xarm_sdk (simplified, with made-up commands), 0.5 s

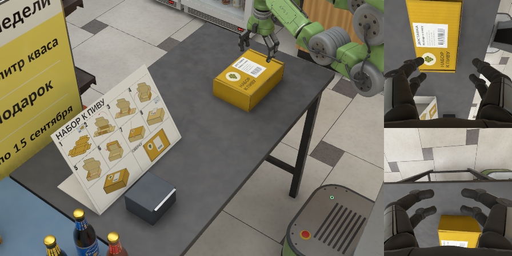R 586 -274 129, 9 0 -100, -100 0 -9, 46, tips 18 -31 130, 18 31 131, -18 31 131, -18 -31 131. L 509 61 215, 0 0 -100, -100 -1 0, 94, tips 19 55 146, 18 -55 146, -18 -55 147, -18 55 146. Base. Camera -211 1406 1298, 43 -57 -70, -80 -61 0
right.set_servo_cartesian([586.3, -273.5, 129.2, -175.1, -0.2, -90.2])
right.set_gripper_position(312)
right.move_thumb(18.4, -31.2, 130.4)
right.move_index(18.4, 31.0, 130.8)
right.move_middle(-18.4, 31.4, 131.0)
right.move_ring(-18.4, -30.7, 130.6)
left.set_servo_cartesian([509.1, 61.3, 214.9, -179.9, -0.1, -89.7])
left.set_gripper_position(630)
left.move_thumb(18.8, 54.8, 146.3)
left.move_index(18.4, -54.7, 146.4)
left.move_middle(-18.4, -54.6, 146.6)
left.move_ring(-18.4, 54.8, 146.5)
base.move(0.0, 0.0, 0.0)

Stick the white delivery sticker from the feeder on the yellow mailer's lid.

finish()
